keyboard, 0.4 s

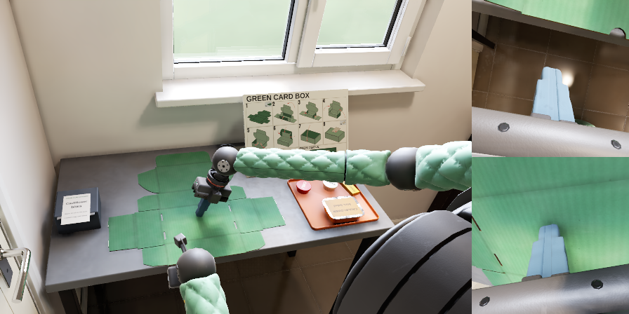R -36 910 854, -35 92 -16, 89 38 24, 0. L -50 906 603, -12 88 45, 97 1 25, 0. Base. Camera 926, 5 62 78, 100 -9 0

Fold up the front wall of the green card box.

R> d7 f1 s21 L> a1 f20 w9
